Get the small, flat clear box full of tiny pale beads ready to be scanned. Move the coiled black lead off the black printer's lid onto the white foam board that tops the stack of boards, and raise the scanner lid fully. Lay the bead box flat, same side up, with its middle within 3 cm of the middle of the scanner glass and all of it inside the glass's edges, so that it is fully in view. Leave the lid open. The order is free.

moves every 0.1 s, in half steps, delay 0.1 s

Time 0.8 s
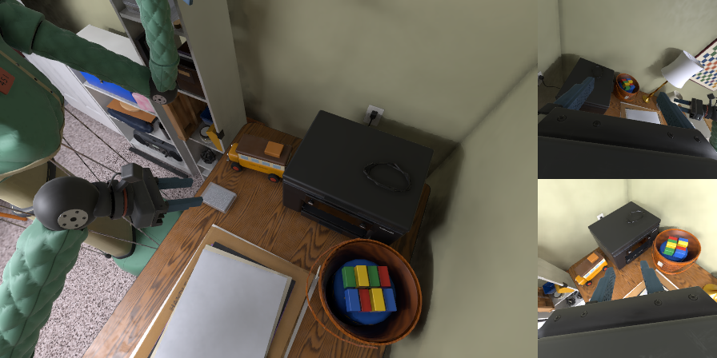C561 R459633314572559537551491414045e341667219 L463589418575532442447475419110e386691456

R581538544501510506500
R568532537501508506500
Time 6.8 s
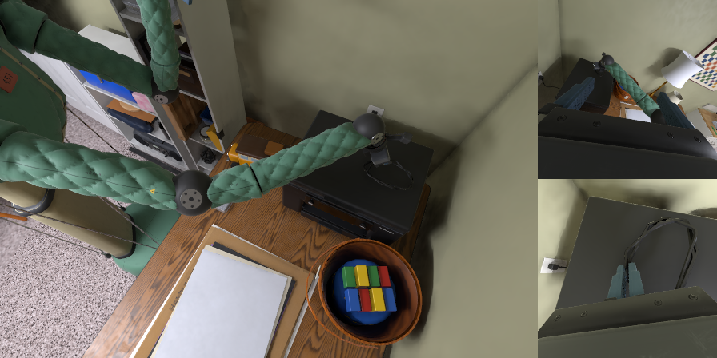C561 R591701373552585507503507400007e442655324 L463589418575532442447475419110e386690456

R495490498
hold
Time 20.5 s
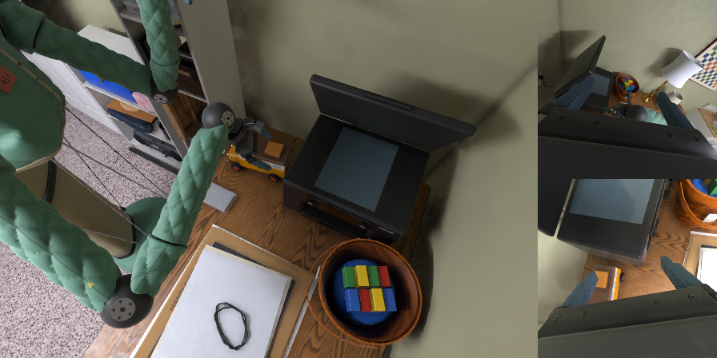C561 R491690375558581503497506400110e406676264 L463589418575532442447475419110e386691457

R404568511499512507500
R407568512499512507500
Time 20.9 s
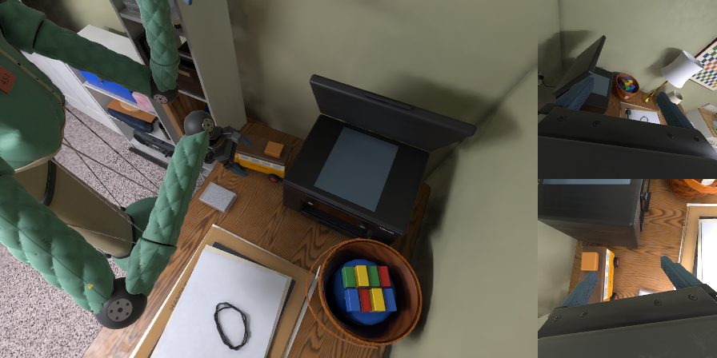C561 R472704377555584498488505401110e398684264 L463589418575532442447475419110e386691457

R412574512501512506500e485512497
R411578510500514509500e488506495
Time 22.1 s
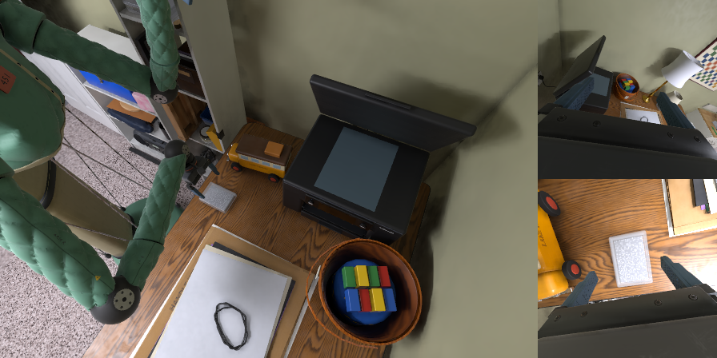C561 R428757381536592483456501410110e389695267 L463589418575532442447475419110e386691457

R491520500
hold
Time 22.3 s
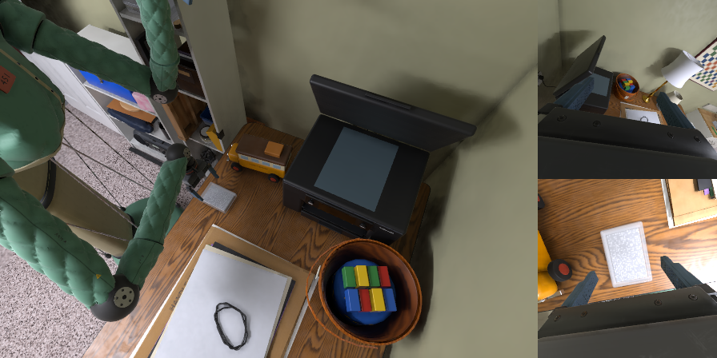C561 R426763381534593482453500411110e387697268 L463589418575532442447475419110e386691457

hold
hold
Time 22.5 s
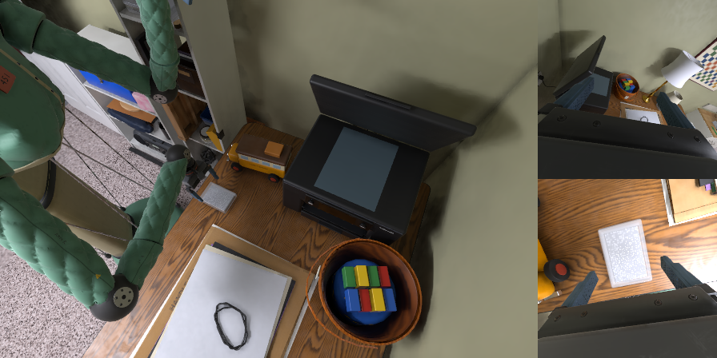C561 R426764381533593482453500412110e386698268 L463589418575532442447475419110e386691457

R504512498
R510530497
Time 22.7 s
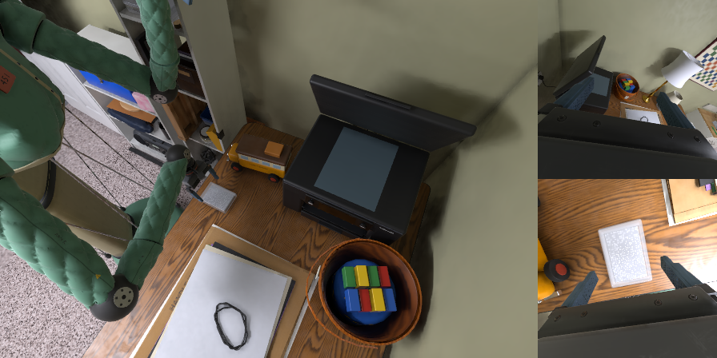C561 R426764381533593482453500412110e386698268 L463589418575532442447475419110e386691457

R513544495
R515548494
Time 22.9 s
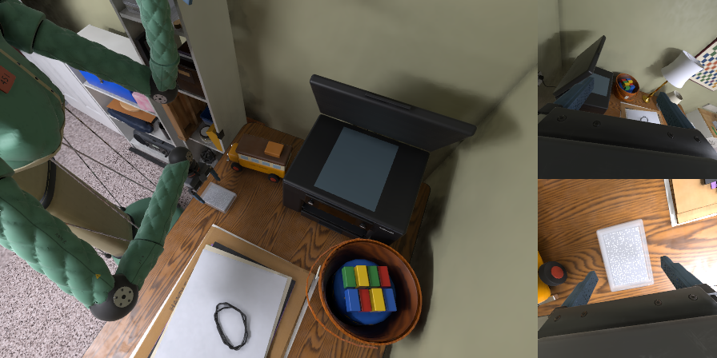C561 R428768380533593482453500412110e386698268 L463589418575532442447475419110e386691457

R516548492
R513542491
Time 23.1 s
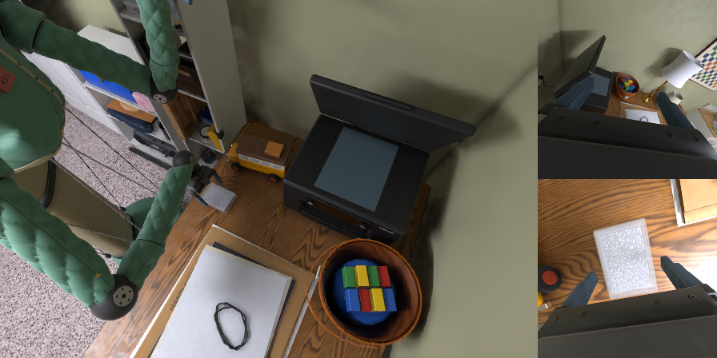C561 R430774380533593482453500412110e385699269 L463589418575532442447475419110e386691457

R512536492
R509530495
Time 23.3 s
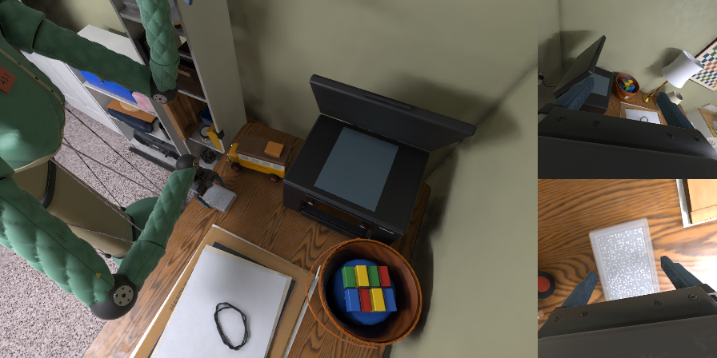C561 R431778379533593482453500412110e384700269 L463589418575532442447475419110e386691457

R505516497
hold
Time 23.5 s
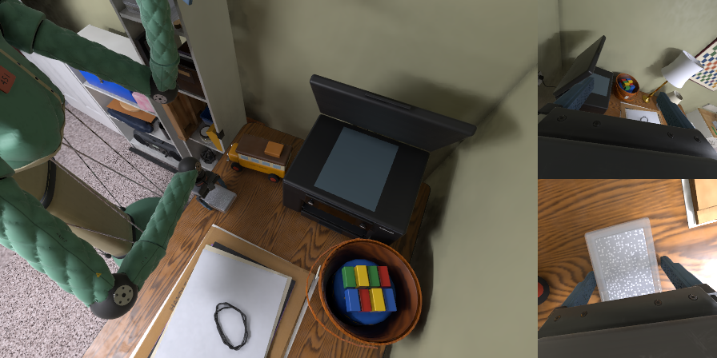C561 R432782378533593482453500412110e384700269 L463589418575532442447475419110e386691457

hold
R498498501500500500460
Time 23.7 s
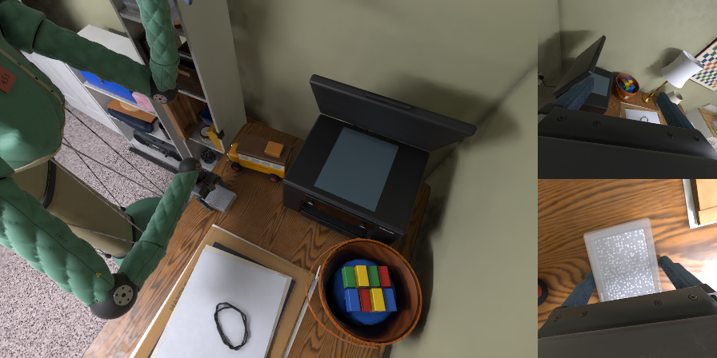C561 R432782378533593482453500412110e384700269 L463589418575532442447475419110e386691457

R498498501500500500460
R498496501500500500460
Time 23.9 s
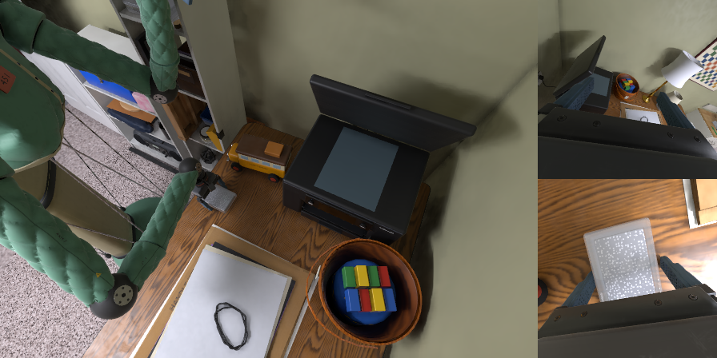C561 R432782378533593482453500412100e384700269 L463589418575532442447475419110e386691457

R498496501500500500490
R499494503500500500490
R499484503500500500490
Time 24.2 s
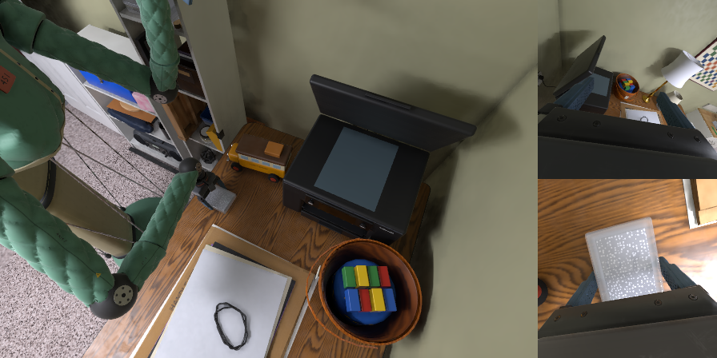C561 R432782378533593482453500412099e384700269 L463589418575532442447475419110e386691457

R501470502e515490499
R503454501e518484495
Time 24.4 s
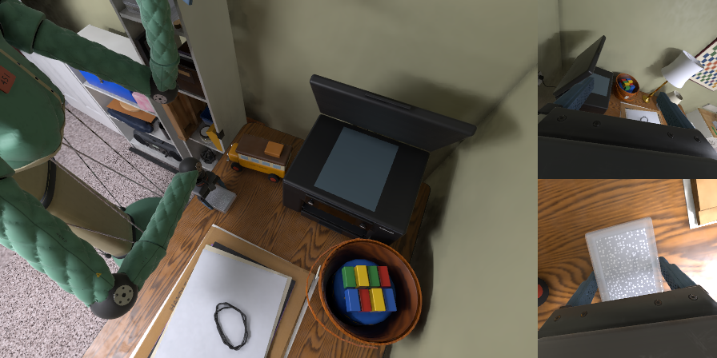C561 R432781378533593482453500412099e384700269 L463589418575532442447475419110e386691457

R504444500e518484495
R503450501e514488497
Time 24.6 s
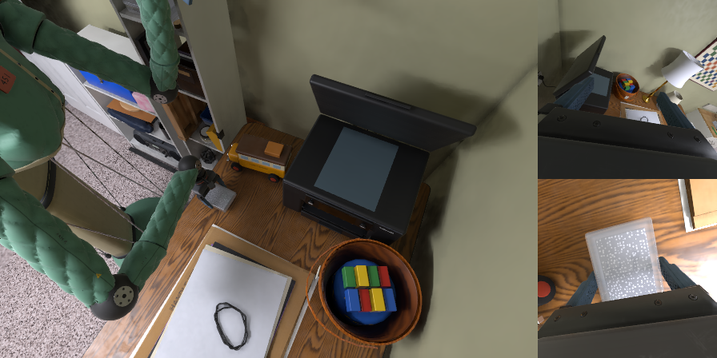C561 R433777378533593482453500412099e386699268 L463589418575532442447475419110e386691457

R501462502e511492499
R499480503e508496503
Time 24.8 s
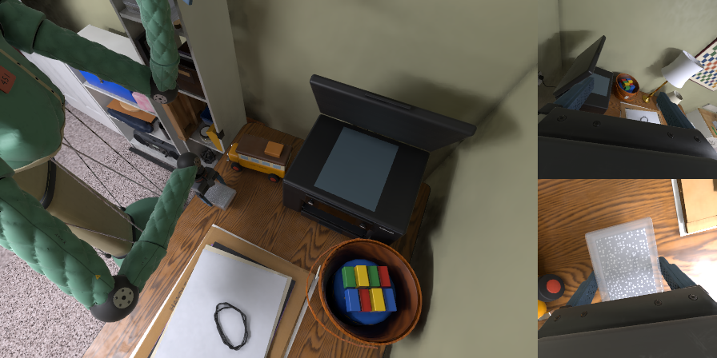C561 R434771378533593483453500412099e387697267 L463589418575532442447475419110e386691457

R498490501
hold
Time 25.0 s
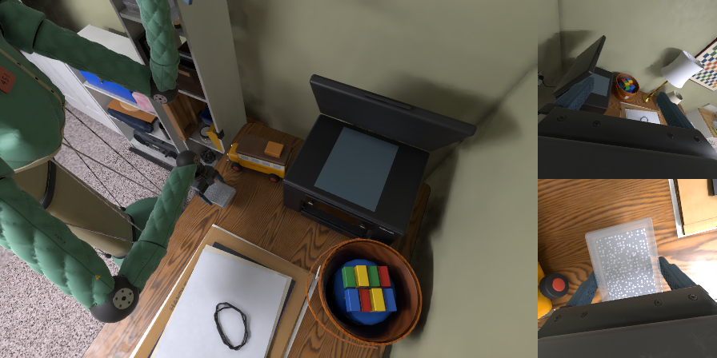C561 R434769378533593483453500412099e387697267 L463589418575532442447475419110e386691457

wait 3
R498498501
hold
hold
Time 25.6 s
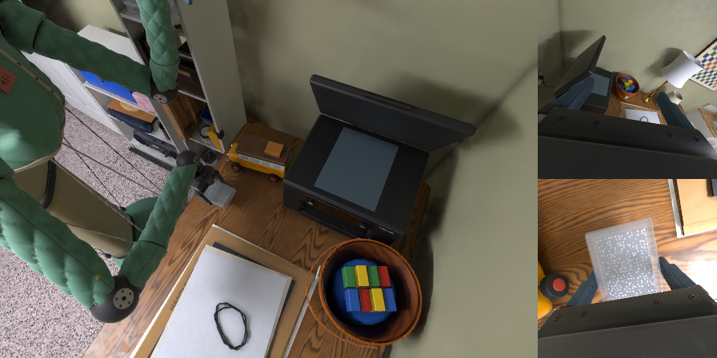C561 R434769378533593482453500412099e387696267 L463589418575532442447475419110e386691457

hold
R504482503
R513462503500496500500
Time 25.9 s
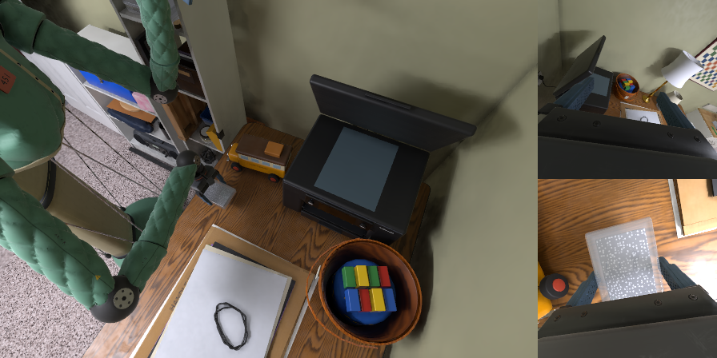C561 R434769378533593482453500412099e387696267 L463589418575532442447475419110e386691457

R526434502500492500500
R534414500500488500500
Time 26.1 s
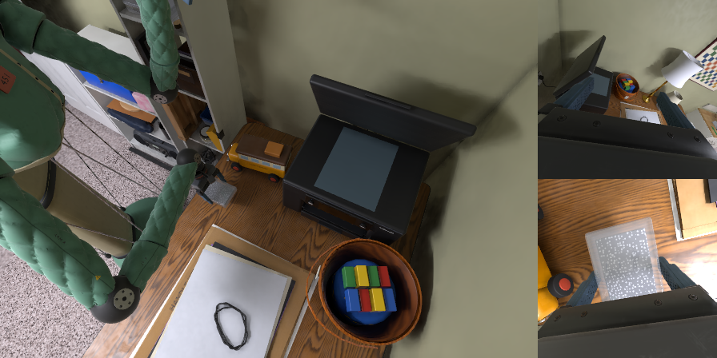C561 R436765378533593483455500411099e388695267 L463589418575532442447475419110e386691457

R539400502500488500500
R540394504500486500500
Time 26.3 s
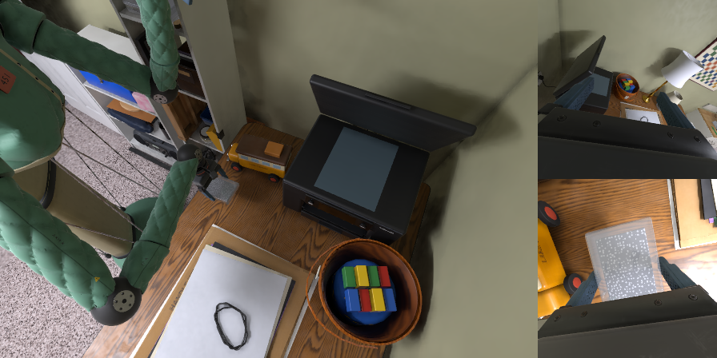C561 R440755378534593485459500409099e391692265 L463589418575532442447475419110e386691457

R542394503500486500500e542454494
R544394502500486500500e543452496
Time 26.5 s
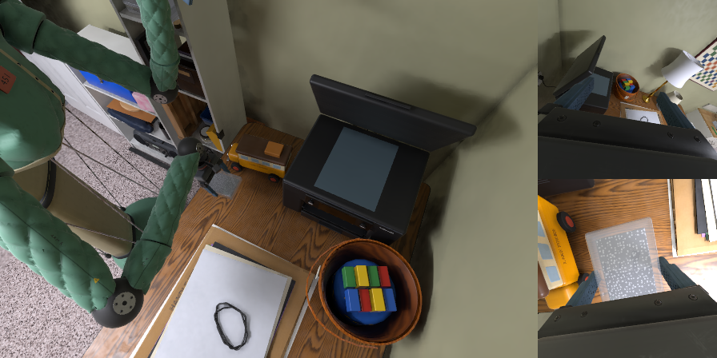C561 R446742378535593487465500406099e397685264 L463589418575532442447475419110e386691457

R548398502500488500500e541454497
R555402503499486498500
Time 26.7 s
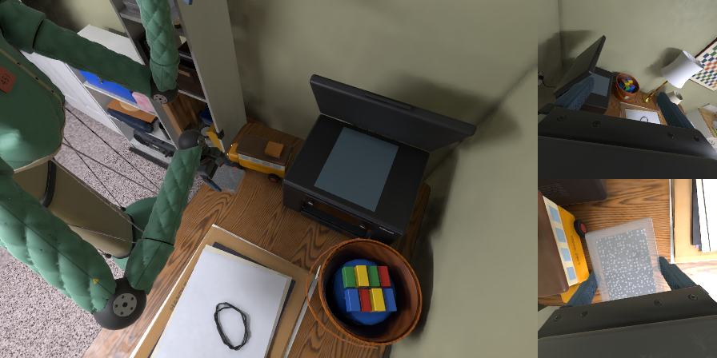C561 R449734378535593488468500405099e399683263 L463589418575532442447475419110e386691457

R563408504499484498500
R572414504500484500500
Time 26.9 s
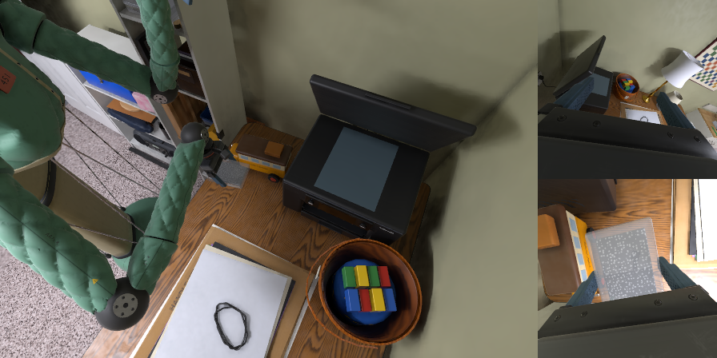C561 R456725379536593490473500404099e403678263 L463589418575532442447475419110e386691457

R582424503500484500500
R591434502500484500500
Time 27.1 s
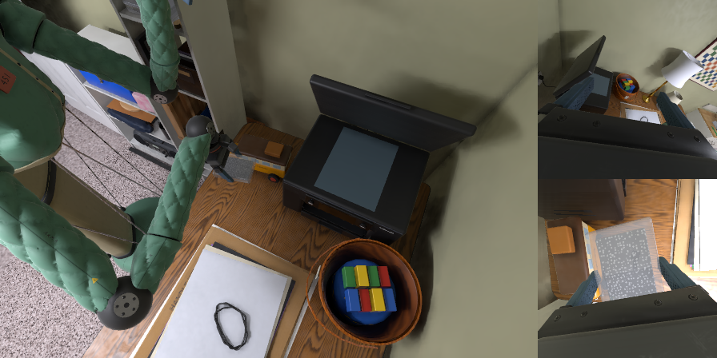C561 R466715379536593492480500402099e408672263 L463589418575532442447475419110e386691457

R598446501500484500500
R602456501502484499500
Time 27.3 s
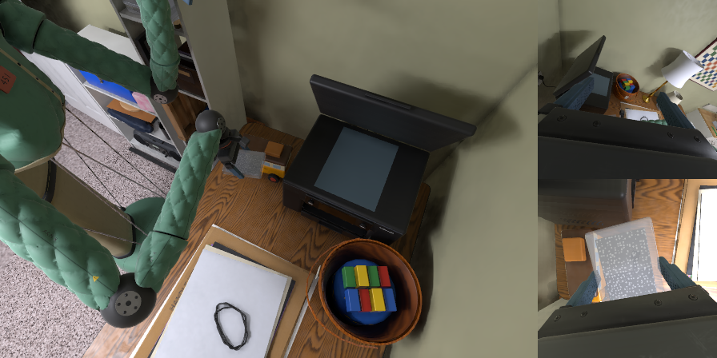C561 R473711379536593494484500401099e410670264 L463589418575532442447475419110e386691457

R607470503501484497500
R607480503499486498500
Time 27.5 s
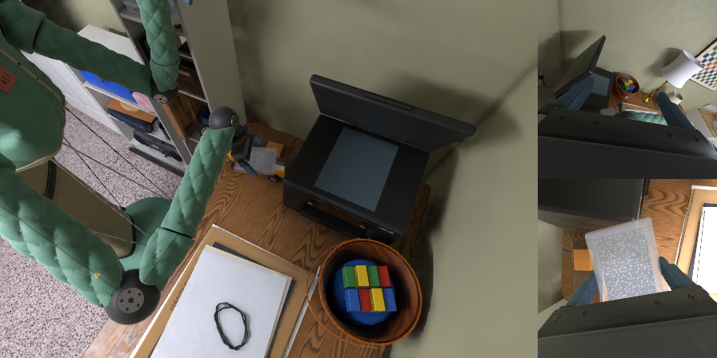C561 R485707379537593496490500400099e413667266 L463589418575532442447475419110e386691457

R607490503499486498500
R607496503501486497500e534486539
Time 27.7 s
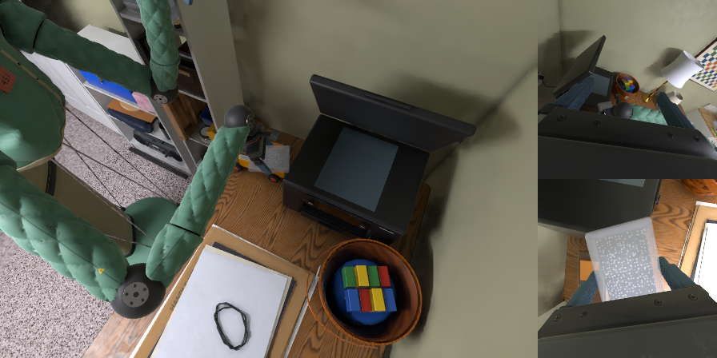C561 R496706380537593498495500400099e417665269 L463589418575532442447475419110e386691457

R606500501501486497500
R609498502501486497500
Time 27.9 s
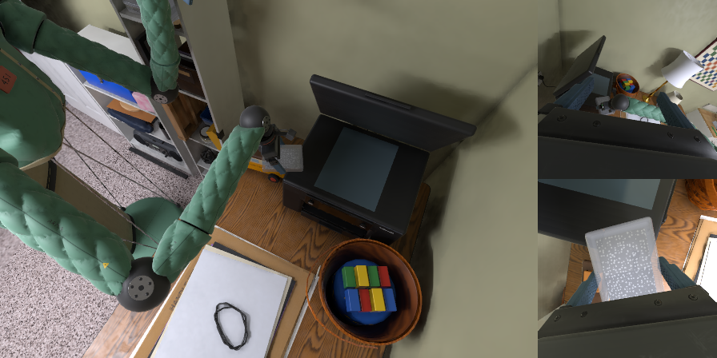C561 R508706380537593500500500400099e420664272 L463589418575532442447475419110e386691457

R606500501500486500500
R607500503500488500500
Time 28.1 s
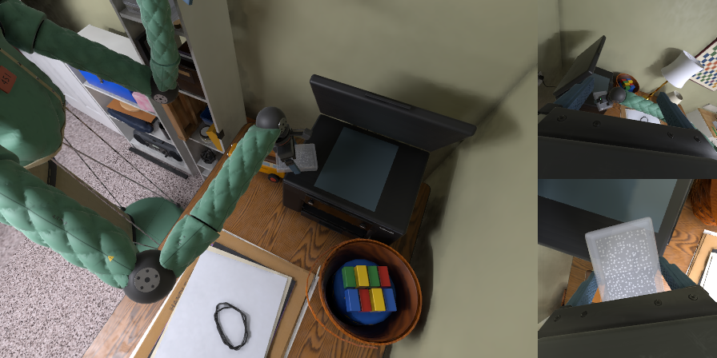C561 R519706380537593502505500400099e423662276 L463589418575532442447475419110e386691457

R609500502499488498500
R607500503501486497500
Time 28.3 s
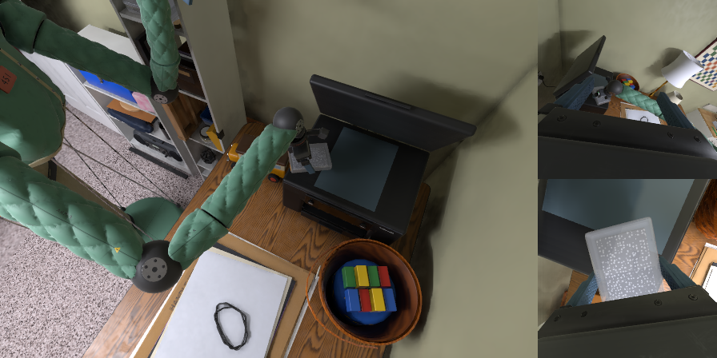C561 R531707380536593504510500400099e426661281 L463589418575532442447475419110e386691457

R607500503501486497500
R607502503499486498500
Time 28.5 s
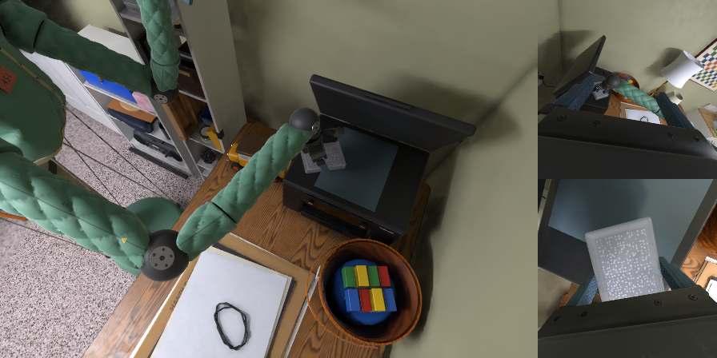C561 R542707380536593506515501401099e430659287 L463589418575532442447475419110e386691457

R607502503499488498500
R605506502499488498500
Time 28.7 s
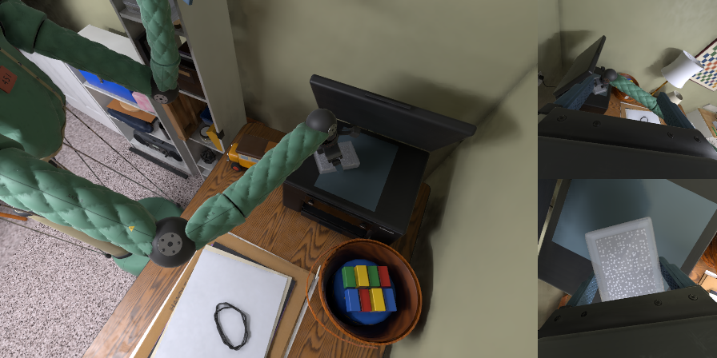C561 R554708381536593508520500402099e434658294 L463589418575532442447475419110e386691457

R593522502499490498500
R578536503499490498500
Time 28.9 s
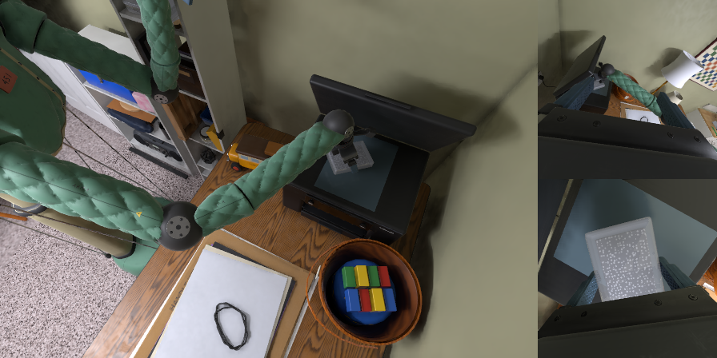C561 R565709381535593509524501403099e438655303 L463589418575532442447475419110e386691457

R548544502
R519542502
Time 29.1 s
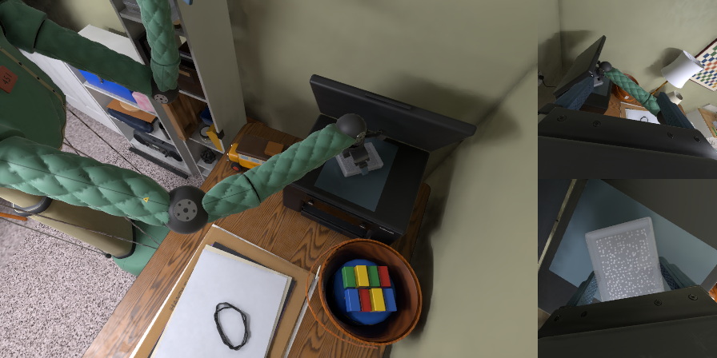C561 R573713381535593511527501404099e441653312 L463589418575532442447475419110e386691457

R500534500
R496520500
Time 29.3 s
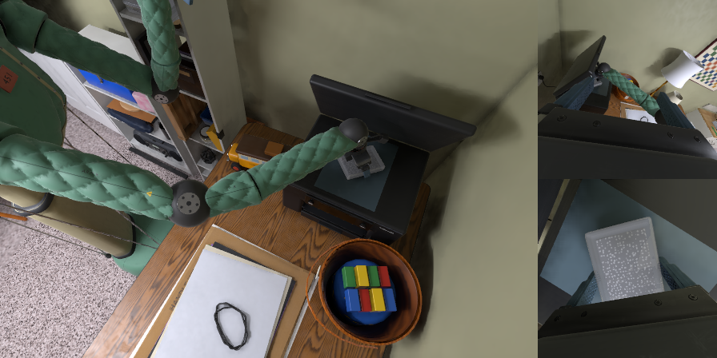C561 R575718381535593510527500404099e441654316 L463589418575532442447475419110e386691457

R495510498
hold
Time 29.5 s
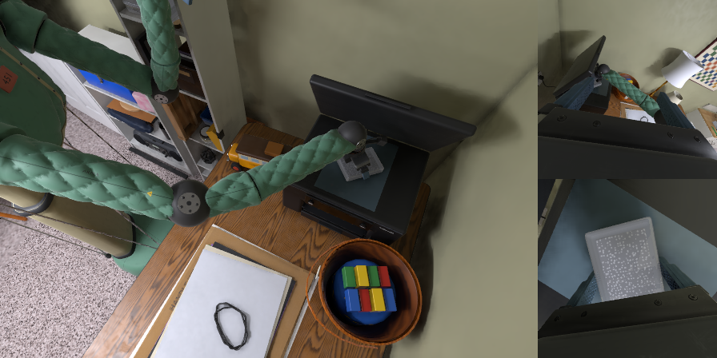C561 R575720381536593510527500404099e441655317 L463589418575532442447475419110e386690457

hold
R497496504500500500511
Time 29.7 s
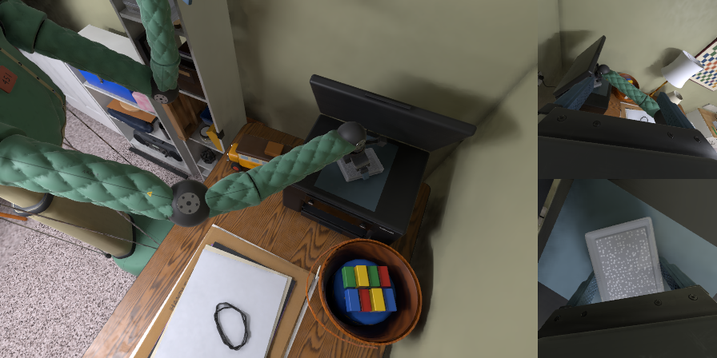C561 R575721381536593510527500404099e441655317 L463589418575532442447475419110e386691457

hold
R496496502
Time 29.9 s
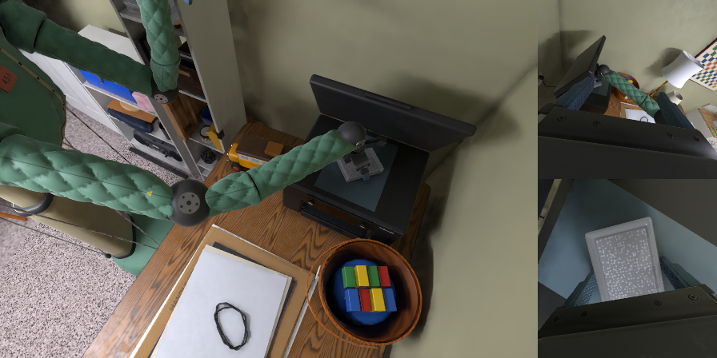C561 R575721381536593510527500404110e441655317 L463589418575532442447475419110e386691457

hold
R494492501
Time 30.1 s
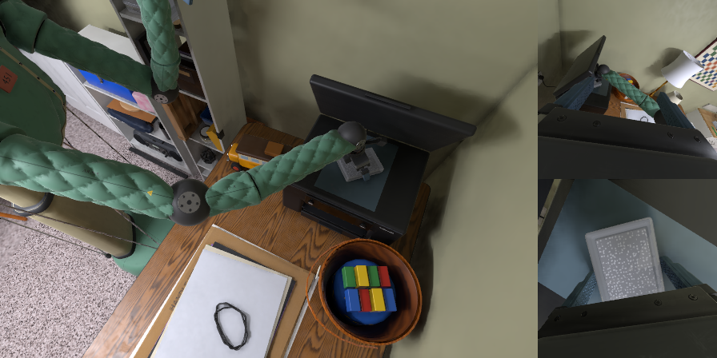C561 R575721381536593510527500404110e441655318 L463589418575532442447475419110e386691457

R488480499
R483464498
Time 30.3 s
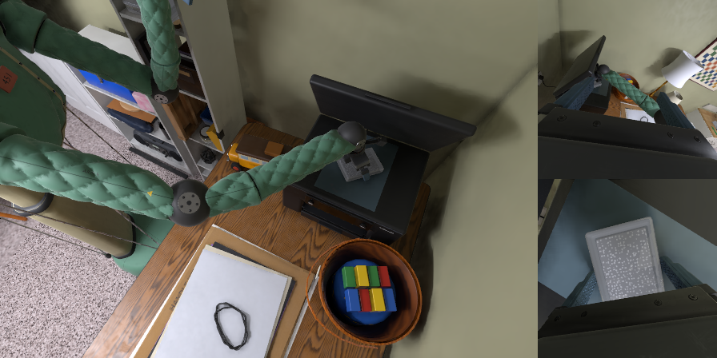C561 R575720381536593510527500404110e441655317 L463589418575532442447475419110e386691457

R474440493
R465422489
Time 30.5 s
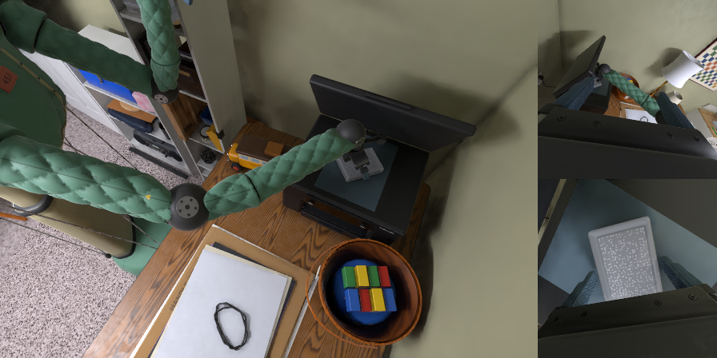C561 R573716380536593510527500404110e441655314 L463589418575532442447475419110e386691457

R451418476
R441424463
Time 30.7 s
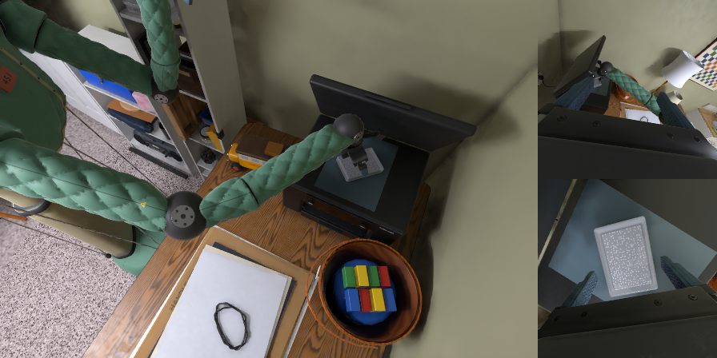C561 R569708379536593510527500404110e440653308 L463589418575532442447475419110e386691457

R431432453
R429438449
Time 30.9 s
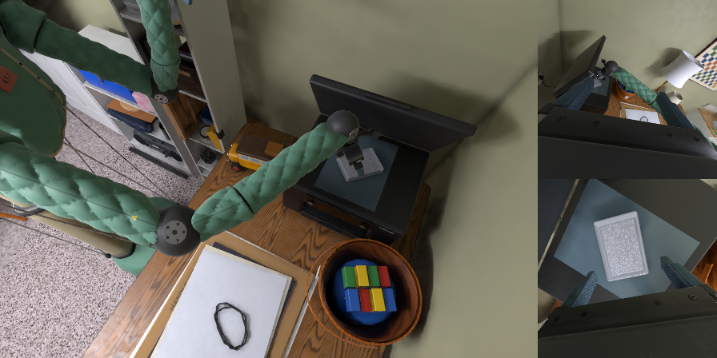C561 R563701374536593510527500404110e438652299 L463589418575532442447475419110e386691457

R427442445
R427442445
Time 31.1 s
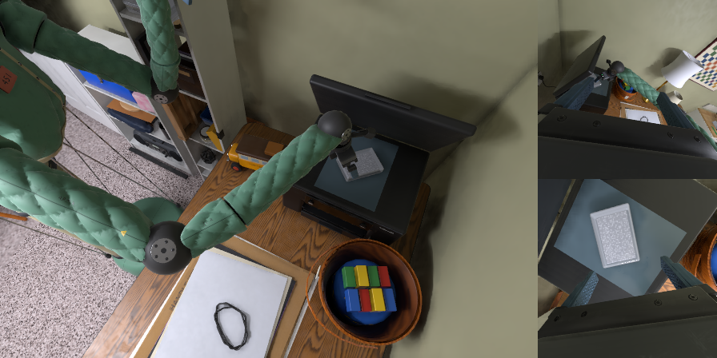C561 R556695369537593510527500404110e435651289 L463589418575532442447475419110e386691457

R432448452
R439450455
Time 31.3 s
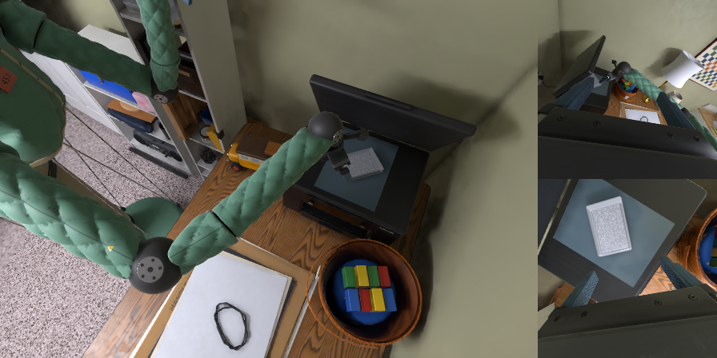C561 R547688362536593510527500404110e429648275 L463589418575532442447475419110e386691457

R453462466
R466472477
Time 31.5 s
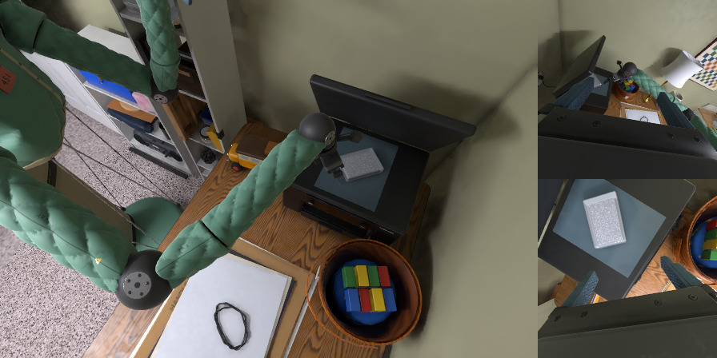C561 R543685359537593510527500404110e428648272 L463589418575532442447475419110e386691457

R482486491
hold
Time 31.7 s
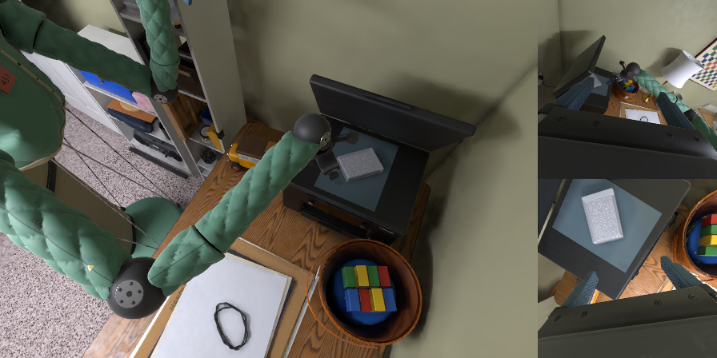C561 R540683356536593510527500404110e426646268 L463589418575532442447475419110e386691457

hold
hold
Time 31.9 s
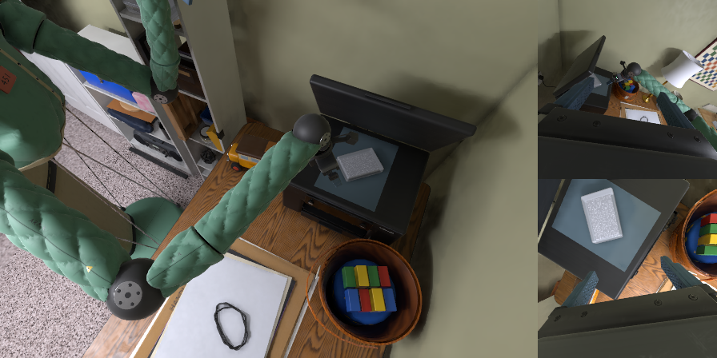C561 R540683356536593510527500404110e425646267 L463589418575532442447475419110e386691457

R496494500
hold
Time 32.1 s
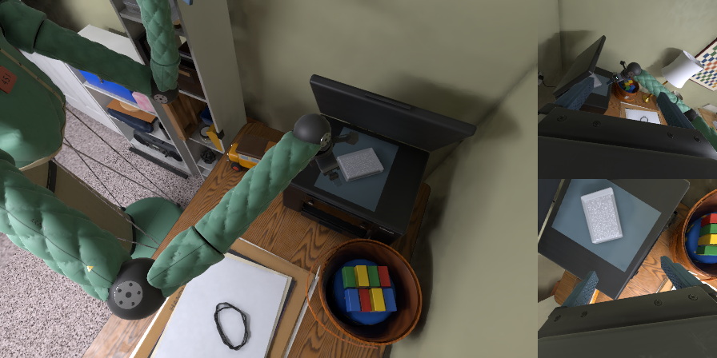C561 R540683356536593510527500404110e425646267 L463589418575532442447475419110e386691457

R494494501
R494492501
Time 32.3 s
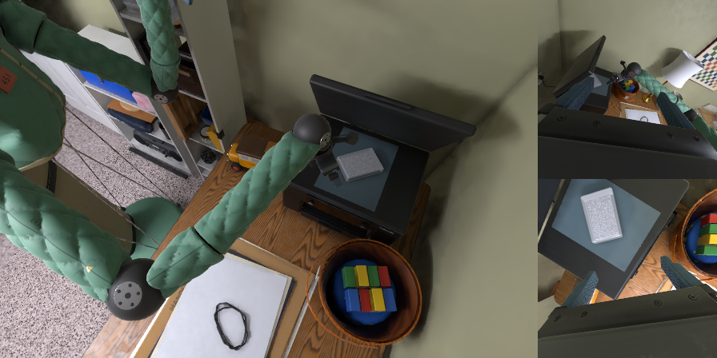C561 R540683356536593510527500404110e425646267 L463589418575532442447475419110e386691457

hold
hold
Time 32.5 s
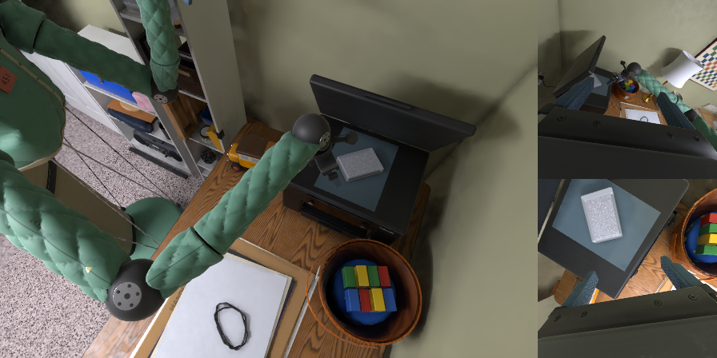C561 R540683356536593510527500404110e425646267 L463589418575532442447475419110e386691457

hold
hold
